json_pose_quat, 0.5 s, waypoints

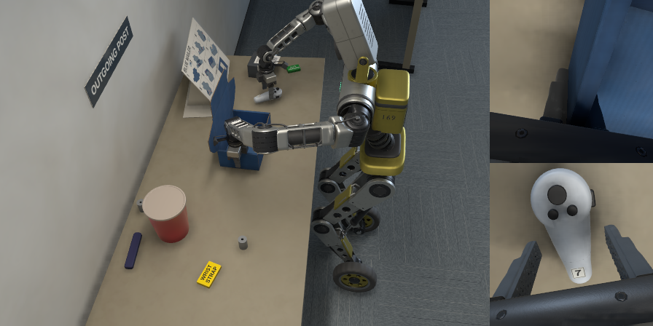R 457 -294 47, 0 0 -100, -57 82 0, 69. L 491 153 34, 1 0 -100, 0 -100 0, 9. Base. Camera 40 1435 1501, 21 -64 -73, -97 -22 -8
{"right": {"position": [0.457, -0.294, 0.047], "rotation": [0.000, -0.296, 0.955, -0.002], "gripper": 0.069}, "left": {"position": [0.491, 0.153, 0.034], "rotation": [0.001, -1.000, 0.002, -0.005], "gripper": 0.009}, "base": [0.000, 0.000, 0.000]}

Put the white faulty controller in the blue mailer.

{"right": {"position": [0.454, -0.295, 0.020], "rotation": [0.001, -0.293, 0.956, -0.002]}, "left": {"position": [0.491, 0.153, 0.029], "rotation": [-0.002, -1.000, 0.002, -0.007], "gripper": 0.000}}
